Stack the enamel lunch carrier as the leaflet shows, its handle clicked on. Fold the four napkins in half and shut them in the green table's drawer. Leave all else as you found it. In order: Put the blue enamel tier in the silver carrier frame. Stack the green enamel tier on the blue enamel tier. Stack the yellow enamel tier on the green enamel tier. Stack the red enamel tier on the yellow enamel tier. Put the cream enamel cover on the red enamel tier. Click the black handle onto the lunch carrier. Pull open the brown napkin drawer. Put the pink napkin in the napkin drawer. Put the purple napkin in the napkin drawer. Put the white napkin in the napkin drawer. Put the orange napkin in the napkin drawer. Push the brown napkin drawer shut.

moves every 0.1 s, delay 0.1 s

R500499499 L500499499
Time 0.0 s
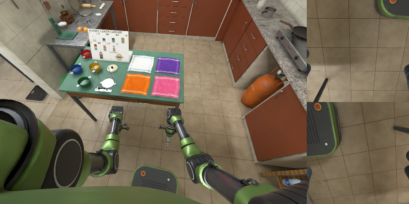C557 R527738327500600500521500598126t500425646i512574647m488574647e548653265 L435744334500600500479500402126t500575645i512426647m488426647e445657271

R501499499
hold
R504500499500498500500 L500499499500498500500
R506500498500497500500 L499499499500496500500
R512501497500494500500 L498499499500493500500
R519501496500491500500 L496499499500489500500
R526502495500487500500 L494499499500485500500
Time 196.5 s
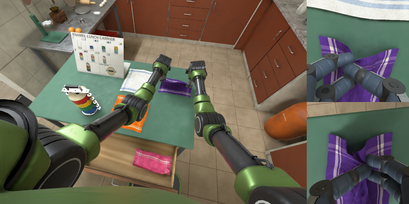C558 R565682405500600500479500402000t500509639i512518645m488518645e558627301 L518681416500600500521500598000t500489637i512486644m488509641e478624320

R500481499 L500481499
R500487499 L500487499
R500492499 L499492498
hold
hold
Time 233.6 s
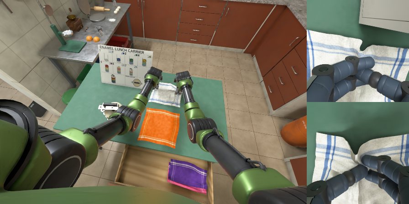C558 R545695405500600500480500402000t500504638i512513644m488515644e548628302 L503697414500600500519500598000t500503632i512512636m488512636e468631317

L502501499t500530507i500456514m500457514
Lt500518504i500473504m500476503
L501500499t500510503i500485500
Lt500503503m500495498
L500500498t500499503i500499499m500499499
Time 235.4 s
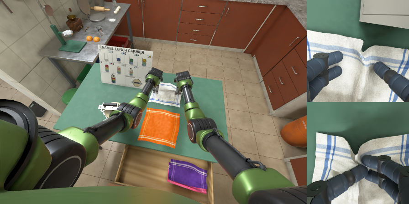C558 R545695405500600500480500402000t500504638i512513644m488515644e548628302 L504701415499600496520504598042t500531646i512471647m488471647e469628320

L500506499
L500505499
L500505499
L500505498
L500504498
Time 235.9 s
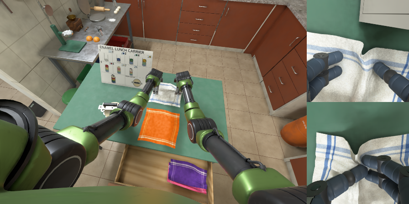C558 R545695405500600500480500402000t500504638i512513644m488515644e548628302 L504704415499600495520505598042t500530645i512471647m488471647e470627321

hold
hold
L499502498499500500500
hold
hold
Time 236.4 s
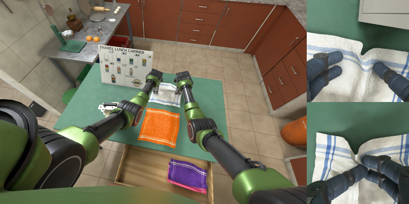C558 R545695405500600500480500402000t500504638i512513644m488515644e548628302 L504704415499600496520504598041t500530645i512471647m488471647e470626322

hold
L499502497501500500500
L499502497502500500500
L499502497503500499500
L499502498503500499500
Lt500501501
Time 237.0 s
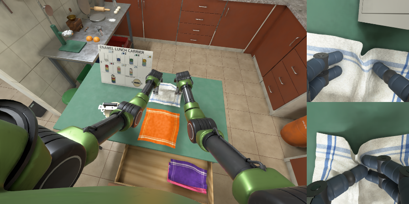C558 R545695405500600500480500402000t500504638i512513644m488515644e548628302 L504705415500600498520502598041t500530645i512471647m488471647e469629320

L500501498
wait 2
Lt500501500m500501500
hold
Lt500494500i500505500m500505500
hold
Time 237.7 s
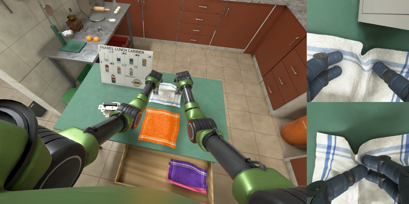C558 R545695405500600500480500402000t500504638i512513644m488515644e548628302 L504705415500600500520500598041t500530646i512472646m488471647e469629319

Lm500505500
Lt500494500i500505500m500506500
Lt500494499i500505500
Lt500494499i500505500m500501499
Lt500494499i500505500
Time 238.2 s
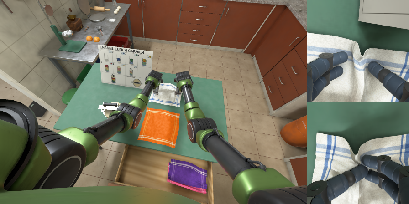C558 R545695405500600500480500402000t500504638i512513644m488515644e548628302 L504705415500600499520501598028t500521645i512479646m488472647e469629319

L500502499501500500500t500495500i500505500
Li500502500
Lt500496501i500501500
Lt500496501
Lt500495500
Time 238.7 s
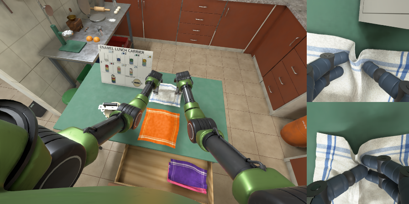C558 R545695405500600500480500402000t500504638i512513644m488515644e548628302 L504704415500600500520500598022t500515646i512479647m488473646e469629319

Lt500494500i500501500
L499502498t500493499
Lt500494500i500501500
Lt500494500
Lt500494500
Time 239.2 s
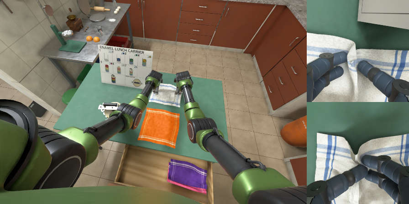C558 R545695405500600500480500402000t500504638i512513644m488515644e548628302 L504704415500600500520500598015t500508646i512478647m488473646e469629319

Lt500494500
Lt500485492i500512496m500511498
Lt500473481i500524491m500523493
Lt500467472i500531485m500531488
Lt500474479i500527488
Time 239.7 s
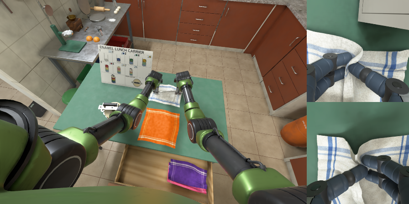C558 R545695405500600500480500402000t500504638i512513644m488515645e548628302 L504705415500600500520500598000t500494640i512485645m488483644e469629319

Lt500477481m500522490
Lt500477482i500526488
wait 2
L500499499
L500498499
L500497499
L500495499
L499493498
L499491498
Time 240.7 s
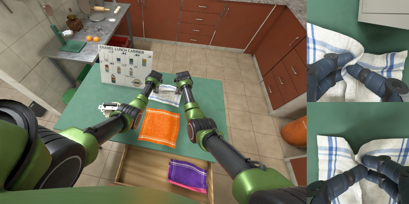C558 R545695405500600500480500402000t500504638i512513644m488515645e548628302 L504704415500600500520500598000t500494639i512485645m488483644e469630318

R500498498 L499488498
R500497498 L500486499
R500494498 L500484499
R500492499 L500483498
R500489499 L499482498
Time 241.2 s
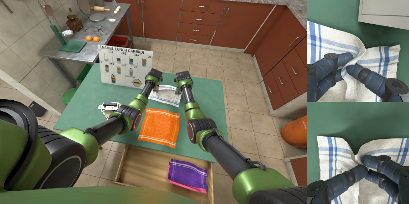C558 R545694405500600500480500402000t500504638i512513644m488515644e548628301 L504699415500600500520500598000t500493639i512485645m488483644e468631317

R500487499 L499482498
R500485499 L499481498
R500485498 L499480498
R500483498 L499478498
R500482498 L499477498
